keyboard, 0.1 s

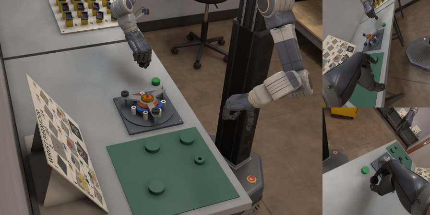R -35 1043 1579, 0 100 0, 67 0 -75, 14, tips 15 26 124, 15 65 125, 7 45 63, -10 43 56, -22 42 51. L 288 992 1173, 0 100 0, 82 0 -57, 50, tips 15 -2 125, 15 -90 125, 6 -44 74, -10 -41 66, -21 -39 60. Base. Camera 1125, 2 63 78, 100 -4 0

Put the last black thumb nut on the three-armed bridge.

R> d12 r4 s21 x14
